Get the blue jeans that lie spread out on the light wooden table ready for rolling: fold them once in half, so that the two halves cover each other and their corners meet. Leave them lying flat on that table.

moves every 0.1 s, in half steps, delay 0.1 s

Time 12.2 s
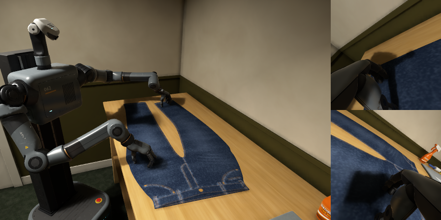C524 R476662452502600504600498499055t516510623i527581625m506582625r485575621e369644430 L507659627505600500431504428063t517493624i527414625m506413625r484413621e398606622

hold
L501512496
L500526494499498502500
L500530494
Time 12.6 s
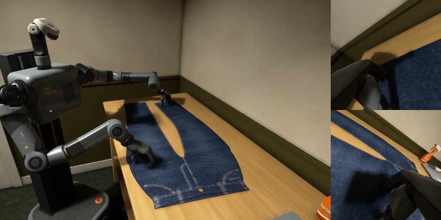C524 R476662452502600504600498499055t516510623i527581625m506582625r485575621e369644430 L507660627506600500431504428063t516493624i527414625m506413625r484413621e398606622

L499528497499500502500
Rr500499500 L500524500t502503500
Lt502503500m500502500
L506522502t503503500
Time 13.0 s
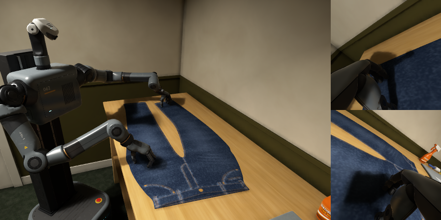C524 R476662452502600505600498498053t517511624i527581625m506581625r485575621e369644430 L507660627505600498431502428062t515491623i527414625m506412624r484413621e399606622

L516522508502504501500t503503500m500502500
L531522513500508500500
L543520522500510500500
L550520526502512501500t503497501m500497501
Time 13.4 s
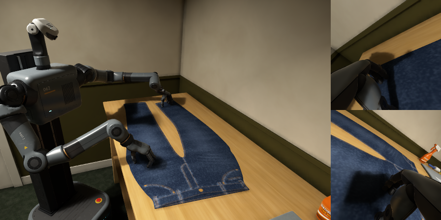C524 R476662452502600505600498498053t517511624i527581625m506581625r485575621e369644430 L510660628505600498429502430065t516497623i527414625m506416624r484413621e401606621

L551520529502514501500i500498500
L549522528502512501500t502495501m500496501
L549522528502512501500t501494501m500495502
L549522528500512500500t500492501i500497500m500494502
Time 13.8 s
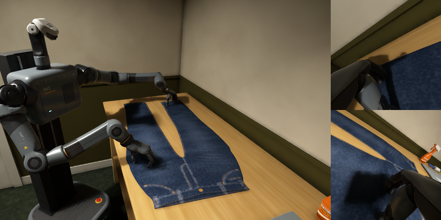C524 R476662452502600505600498498053t517511624i527581625m506581625r485575621e369644430 L520660633505600498422502437066t518498623i527415625m506416624r484413621e410607617

L551522529500512500500t500492501
Rm500499500 L544524524502512501500t500496500i500500499m500499501r500502500
L533524516502508501500t499495500i500504500m500501500r501507500
L519524511502504501500t500492500i500505500m500502500
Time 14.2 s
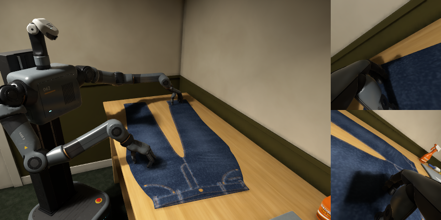C524 R476662452502600505600498498053t517511624i527581625m506581625r485575621e369644430 L530660639505600497417502445064t518495624i527413625m506416624r484413621e421607611

Lt500492500i500504500m500501500r501506500
L505524504t500493500
Lt500494500r500503500
Lt500495500
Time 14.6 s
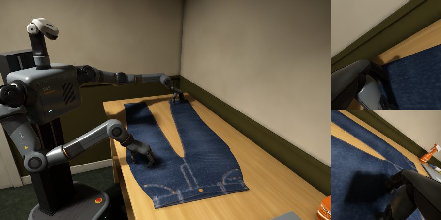C524 R476662452502600505600498498053t517511624i527581625m506581625r485575621e369644430 L532660640504600497416502446061t517496623i527417624m506420624r485421621e424607609

R503512497i500501500r500502500 L499514502i500500501r500500501
R504498495t500497500i500504500m500504500r499507500 L494502500t500497500i500497500m500495501r500495500
R507484487499496497500t500494500i501507500m500507500r499513500 L473488499t500500501i500495500m500492501r499490500
R507472475499490497500t499494500i501507500m500508500r499512500 L443478493501502498500t500502501i501495500m500492501r499490500e429496545
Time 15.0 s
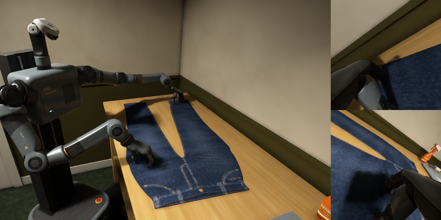C524 R476662452502600505600498498055t517511624i527582625m506581625r485577621e369644430 L532660640504600498416502446060t517494623i527416625m506419624r485421621e422606610

R508470467501484498500t500495500 L420474486501504498500t500502500m500494500e408490550
R509482463501482498500 L409482482500504500500m500498500e406486545
R512492460501484498500t500499500 L407492482500504500500e402486537
R515496459500484500500r500501500 L406498484e401490528
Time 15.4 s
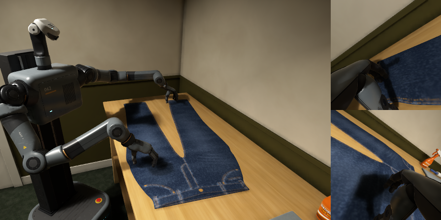C524 R478657445502600505600497509068t517504624i527589625m506589625r484589621e371640425 L516655637505600499415504448068t517496624i527411625m506410625r484411621e404604621

R514496460498484499500 L404496483499504502500e402494518
R513496458498484499500 L400496482e405496511
R511498457501484498500 L399498481498502499500e399496504
R513500458501484498500 L400500482498504499500e399498496
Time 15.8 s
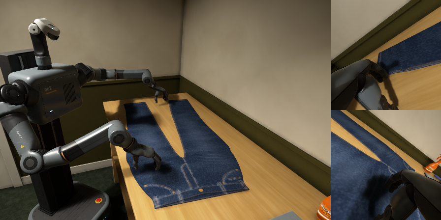C524 R481656436502600505598497522068t517504624i527589625m506589624r484589621e373636419 L495655634505600499413504450068t517496624i527411625m506411625r484411621e382602625

R513502458500484500500 L400500482499504502500e402496489
R513500458500484500500 L401500480499504502500e403500480
R513502458500484500500 L403502480500504500500e402520465
R512504460501484498500 L405504481500504500500e404540449
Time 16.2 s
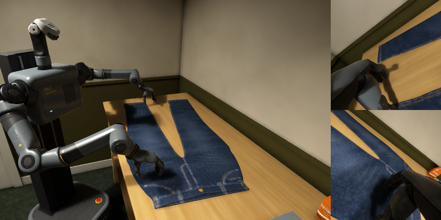C524 R484656427502600505594497534068t517504624i527589625m506589624r484589621e375632415 L473655629505600499412504453068t517496624i527411625m506411625r484411621e360602623

R511504462499484497500 L405506481e408532442
R512506460498484499500 L407506482499504502500e411526434
R513504462500484500500 L410506483e417518430
R511506464500486500500 L412508484500502500500e424516422
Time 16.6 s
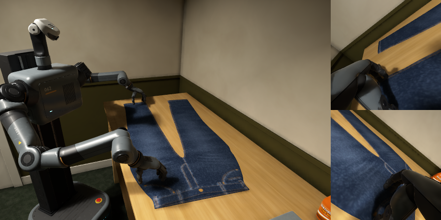C524 R486657418502600505589496546068t517504624i527589625m506589624r484589621e379626412 L452656626506600499411505455068t517496624i527411625m506411625r484411621e338609611

R509508469500488500500 L426506487498502499500e439516425
R506506477500492500500 L448506490
R505502487498496499500 L472506494499502502500
L490504499
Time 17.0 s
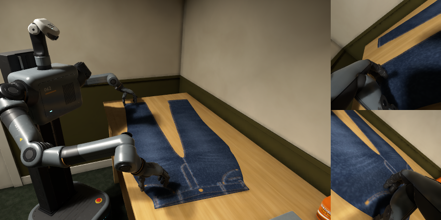C524 R488658411501600506584496554068t517504624i527589625m506589624r484589621e383621411 L436657623506600499410505456068t517496624i527411625m506411625r484411621e324611596

R502500501500500500500
hold
hold
hold
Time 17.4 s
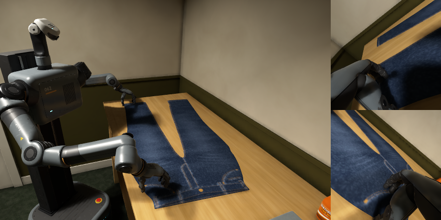C524 R489658411501600506584496554068t517504624i527589625m506589624r484589621e384621411 L435657623505600499410504457068t517496624i527411625m506411625r484411621e323610595

hold
R500500500 L497498501
hold
hold
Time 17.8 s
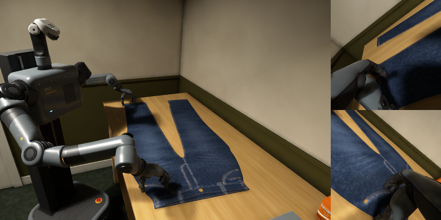C524 R489658411501600506584496554068t517504624i527589625m506589624r484589621e384621411 L435657623505600499410504457068t517496624i527411625m506411625r484411621e323610595

hold
R500508500 L501506498500498500500
R497520501 L497516497500496500500
R497528503500502500500 L496522494498494499500
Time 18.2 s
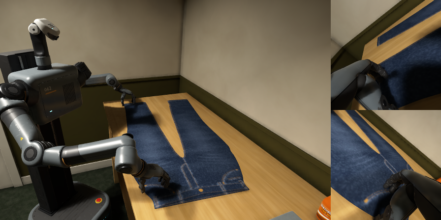C524 R489660411501600506584496554068t517504624i527589625m506589624r484589621e384621411 L434658623505600499410504456068t517496624i527411625m506411625r484411621e323610595

R497528503500504500500 L496524494498492499500
R497526503 L495520496
R497524503 L497516497
R497522501 L501514498
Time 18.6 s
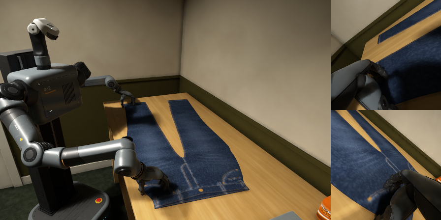C524 R488663411502600505585496553068t516504623i527589625m506589624r484589621e383622412 L433661622506600498412505452067t517494623i527411625m506409625r484411621e323612593

R500520500t502500500 L501512498t500502500m500502500
R500518500 L501510498t500502500
R497516501 L500508500t500503500
hold
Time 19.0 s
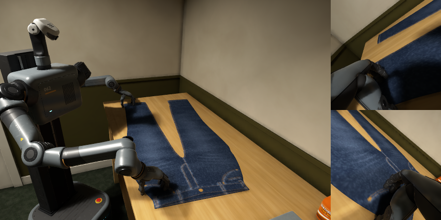C524 R488663411501600505585496553069t516504623i527589625m506589624r484589621e383622412 L434661622506600498412504452067t517494623i527411625m506409624r484411621e323612593

Rt503501501m500501501 Lm500503501
hold
L499508497t501503501
Rm500501500
Lt501504500
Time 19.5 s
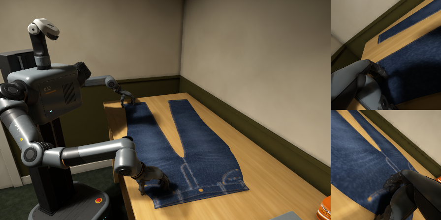C524 R488663411501600505585496553068t516504624i527589625m506589625r484589621e383622412 L434660622506600498412505452067t517495624i527411625m506410625r484411621e323612593

Rt504501500
R497516501499500504500 L501508498500500500500
R497514501 L499508497m500503500
hold
hold
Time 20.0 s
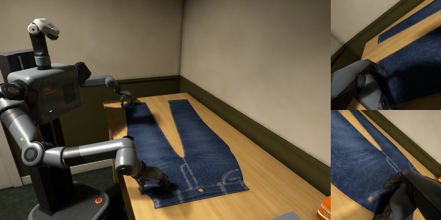C524 R488663411500600504585498553068t519505624i527589625m506589624r484589621e383622412 L434660622507600498412505452069t517496624i527411625m506411625r484411621e322612593

Rt501500500
hold
Rt500501500m500501501 Lm500502500
Rt499500500 Lt500502499
Rt499505500i500495500m500495501r500496500 L500508500t500497500i500504500m500506500r500504500
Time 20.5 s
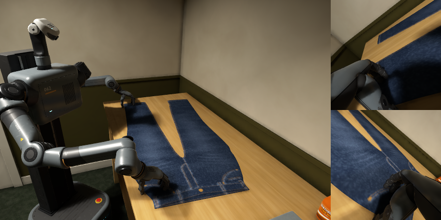C524 R488663411501600504585497553068t518504624i527589625m506589624r484589621e383622412 L434661622506600498412505452069t517496624i527411625m506411625r484411621e322612593

Rt499505500m500495500 Lt500496500m500505500
R500514500501500503500t499505500r500496500 Lt500494500i500504500m500505500r500504500
Rt499505500i500495500m500495500r500495500 Li500504500m500505500r500505500
Rm500495500r500495500 L500508500t500494500i500504500m500505500
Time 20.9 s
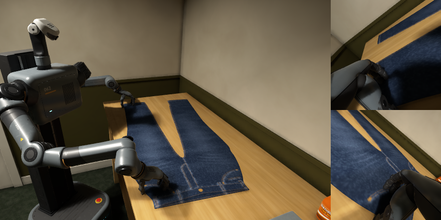C524 R488663411501600505585497553065t518506623i527585625m506588624r484585621e383622412 L433661622506600498412505452064t517495623i527415625m506414624r484415621e322612593

Rt499506500i500495500r500495500 Lt500494500i500505500m500505500r500505500
R498514499i500495500m500495500r500495500 Lt500494500i500505500m500505500r500505500
Rt500506500r500495500 L500508500499498502500t500494500i500505500m500505500r500505500
Rt500506500i500495500m500495500r500495500 Lt500493500i500505499m500505500r500506500
